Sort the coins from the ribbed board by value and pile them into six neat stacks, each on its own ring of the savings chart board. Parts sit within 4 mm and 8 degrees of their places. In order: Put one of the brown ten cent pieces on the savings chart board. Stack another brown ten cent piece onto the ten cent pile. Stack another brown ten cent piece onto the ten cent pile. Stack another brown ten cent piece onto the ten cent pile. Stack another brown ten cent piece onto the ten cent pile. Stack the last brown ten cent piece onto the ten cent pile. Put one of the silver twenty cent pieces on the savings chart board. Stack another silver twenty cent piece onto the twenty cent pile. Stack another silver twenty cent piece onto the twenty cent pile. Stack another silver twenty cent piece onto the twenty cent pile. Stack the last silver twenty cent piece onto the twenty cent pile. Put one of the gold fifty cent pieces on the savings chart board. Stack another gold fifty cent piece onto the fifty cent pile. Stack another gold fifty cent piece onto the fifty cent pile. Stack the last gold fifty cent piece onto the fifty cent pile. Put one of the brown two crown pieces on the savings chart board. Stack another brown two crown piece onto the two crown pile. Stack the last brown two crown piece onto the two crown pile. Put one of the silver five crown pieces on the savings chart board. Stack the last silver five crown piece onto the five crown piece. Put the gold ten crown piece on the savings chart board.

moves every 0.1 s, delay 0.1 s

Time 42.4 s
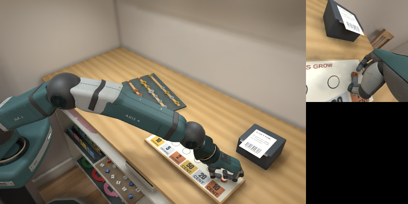C537 R550671362500600500599500485009t518530606i518565608m507543569e440586375

R495492509m500501503
R491492519500497500500
R486492528500496500500
R481495538500494500500
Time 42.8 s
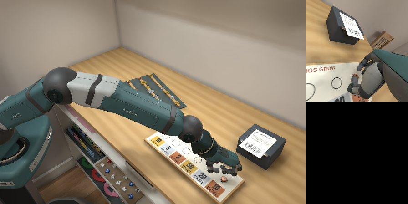C537 R548667367500600500599500488010t518529606i517565608m507543574e437582377

R479498546500493500500
R477500549500492501500
R477500549500492501500
R477500550500492500500
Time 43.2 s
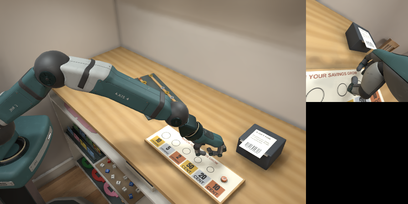C537 R540666385500600500600500498010t518529606i517565608m507544574e432574384

R477500550500492500500
R476500550500492501500
R477500550500491501500
R477500550500491500500
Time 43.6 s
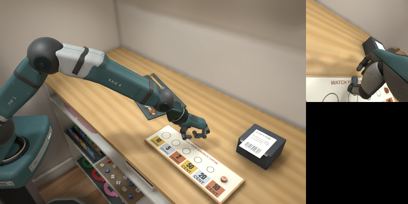C537 R530666406500600500599500510010t518529606i517565608m507544574e426568392

R477500550500491500500
R476499550500491501500
R476500550500491501500
R477500550501491500500
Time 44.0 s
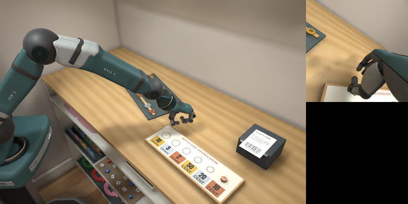C537 R520666427500600499597500524010t518529606i517565608m507544574e421564399

R476500551501491500500
R476500551500490500500
R476500550500490501500
R476500550500491501500
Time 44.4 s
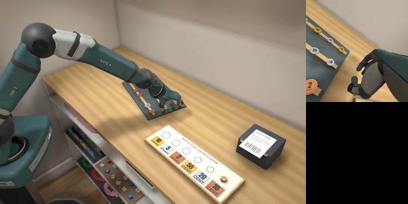C537 R511666448501600500593500538010t518529606i517565608m507544574e418563407

R476500550500491500500
R476500550500490500500
R476500550500490500500
R476500550501491500500
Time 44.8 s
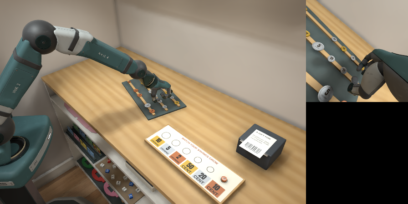C537 R501666469500600499586500551010t518529606i517565608m507544574e415564414

R475500550501491500500
R475500550500491500500
R475500550500491500500
R476500550501491500500
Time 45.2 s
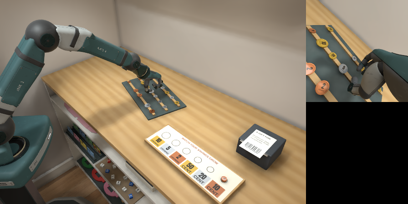C537 R491666490500600499578500562010t518529606i517565608m507544574e412566423

R475500550501491500500
R475502549500492500500
R476505548500492500500
R479507543501493500500
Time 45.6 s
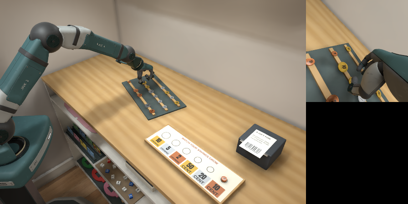C537 R481666511500600499569500572010t518529606i517565608m507544574e410571432

R482506535501494500500
R487506525501496500500
R492506515501498500500
R495504508
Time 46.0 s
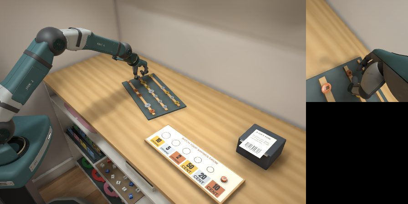C537 R474669526500600500563500578010t518529606i517565608m507544574e409578440

hold
hold
hold
R500504499
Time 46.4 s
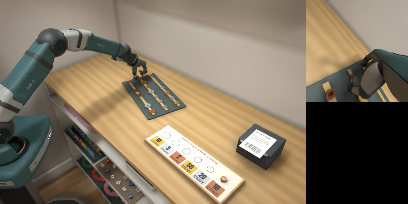C537 R473670529500600500562500578010t518529606i517565608m507544574e409579441

R500507499
R500507500
R500505500
hold
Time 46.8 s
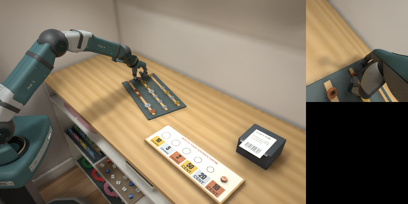C537 R473672528500600500562500578010t518529606i517565608m507544574e409580441

hold
Rt500505500i501495500
hold
Ri501495500
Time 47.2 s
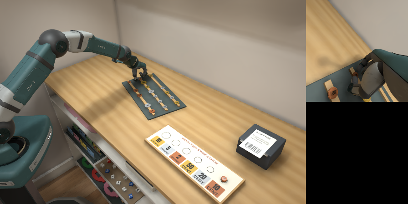C537 R473673528500600500562500578008t518530606i518564608m507544574e409580442

Rt499500500i500499500
Rt500500499i500498499
Rt500502498i500496498m500500497
R500499500t501504497i501495497
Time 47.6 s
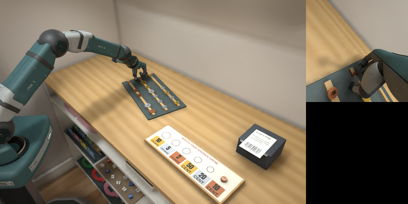C537 R473673528500600500562500578005t518532606i518561608m507544574e409580442

R500496500m500500497
R500492499t500506497i501494497m500500497
R502489495m500500497
R505488490500501500500m500500497
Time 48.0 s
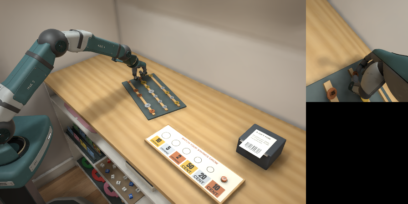C537 R473671528500600500562500578005t518532606i518560608m507544570e409579441

R509489481500503500500m500500497
R514489472500505500500
R519493462500506500500m500500497
R522497454499508500500
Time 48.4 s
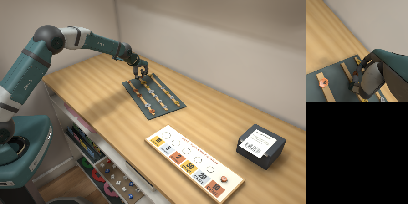C537 R477666521500600501566499576005t518532606i518560608m507544566e409574436

R523500451499508500500
R524500451500509500500m500501498
R525500451500509500500
R525500450499509500500
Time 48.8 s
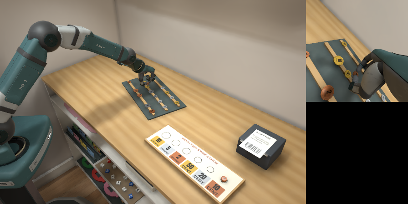C537 R486666501500600501574499567005t518532606i518560608m507544564e411568427

R524499450499509500500
R524500450499509500500
R525500450500510500500
R525500450500510500500
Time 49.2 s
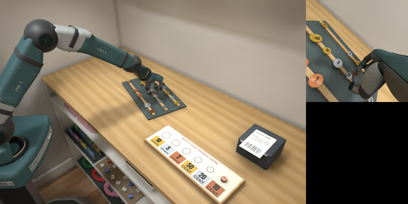C537 R496666480500600500583500556005t518532606i518560608m507545563e413565418

R524500450499509500500
R524499450499509500500
R524500449500510500500
R524500449500510500500
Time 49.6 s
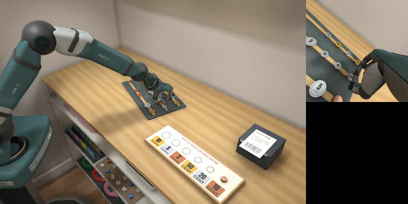C537 R506666459500600500590500544005t518532606i518560608m507545563e416563411

R524500450500510500500
R524500450499509500500
R524500449499509500500
R524500449500509500500
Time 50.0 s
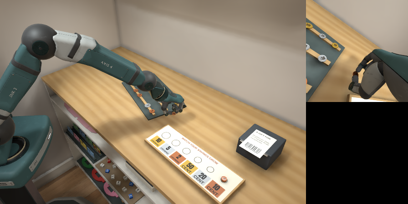C537 R515666438500600500595500530005t518532606i518560608m507545563e420564403

R524500450500510500500
R524500450500509500500
R524500449500509500500
R524499449500509499500
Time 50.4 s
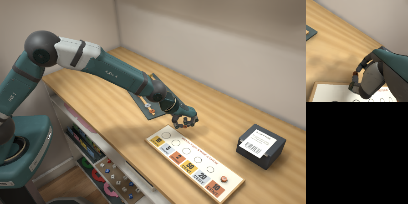C537 R525666417499600500599501516005t518532606i518560608m507545563e424566396

R523500450500508499500
R523499450499508500500
R523500449500508500500
R523500450500508499500
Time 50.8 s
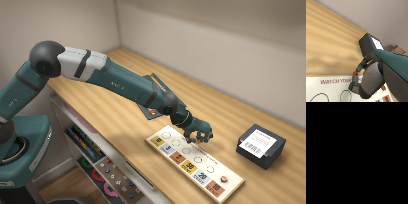C537 R535666396499600500600501503005t518532606i518560608m507545563e429571388

R523501450500508499500
R523502451500507500500
R520503456500506500500
R516503464500505499500
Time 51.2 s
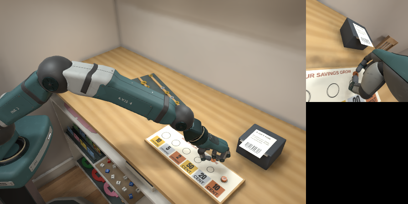C537 R545666375499600500600501492005t518533606i518560608m507545563e435579380

R511503475500503499500
R507503484500502499500
R503502491
hold
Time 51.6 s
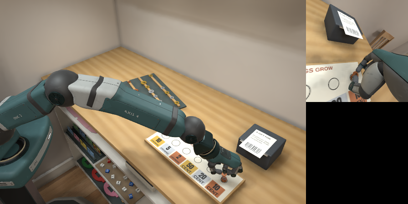C537 R550668363500600500599500486005t518533606i518560608m507545563e439585375

hold
hold
R499505500500500500500
R499508499
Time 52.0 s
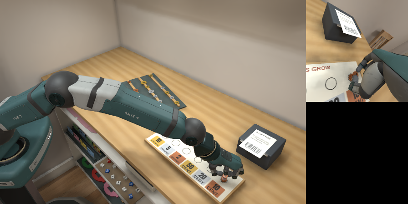C537 R550668362500600500599500485005t518533606i518560608m507545563e439585375

R499508499
R500505500t501504498i501495498
Rt500501499i500498499
Rt500499500i500501500
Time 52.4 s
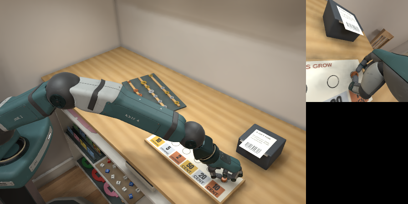C537 R550671362500600500599500485005t518532606i518560608m507545563e439586375

Rt500498501i500502500
Rt500498500
Rt500499500i500502500m500499504
R500499500t500498500i500503500m500498507
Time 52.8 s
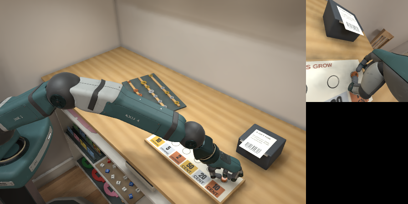C537 R550671362500600500599500485008t518531606i518562608m507544563e439586375

R500496500m500498507
R499492500m499500506
R497491504m499501505
R495492509500499500500
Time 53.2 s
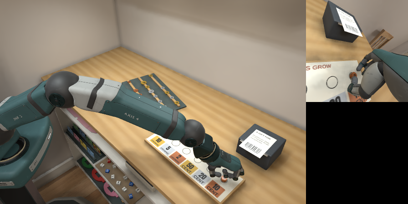C537 R550669362500600500599500485010t518529607i518565608m506543571e439585375

R490492518500497500500
R484493527500496500500
R478495537500494500500
R474498544500493501500
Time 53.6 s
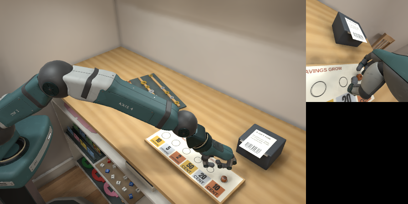C537 R545665372501600500600499490010t518529607i518565608m506544574e435579378

R473500547500493501500
R473500547500493500500
R472500547500492500500
R472500547500492501500
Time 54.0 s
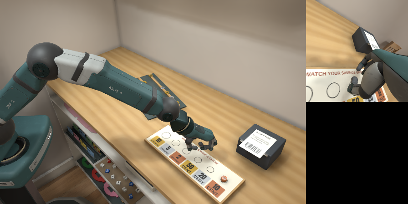C537 R533665391501600500600499501010t518529607i518565608m506544574e428570385

R473501548500492501500
R473501548500491501500
R472500548500491501500
R472499548500491500500
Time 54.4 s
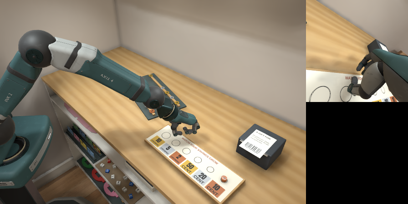C537 R522666411500600500599500515010t518529607i518565608m506544574e422564393

R473500548500491500500
R473500549500491501500
R472500549500491501500
R472500548500490500500
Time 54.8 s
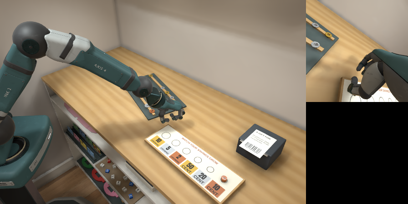C537 R510665432500600500596500528010t518529607i518565608m506544574e416560399

R472500548500490500500
R472500549500490500500
R472500549500490500500
R471500548500490501500
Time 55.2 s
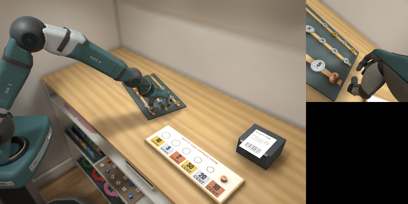C537 R499665452501600500590500543010t518529607i518565608m506544574e412558406

R471500548500490501500
R472500549501490500500
R471500549501490500500
R471500548500490500500
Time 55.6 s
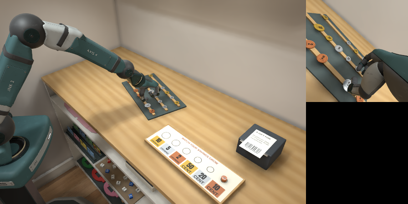C537 R486666474500600500582500558010t518529607i518565608m506544574e407559415

R471500548500490500500
R471500548500490500500
R471500548500490500500
R471500548501491500500
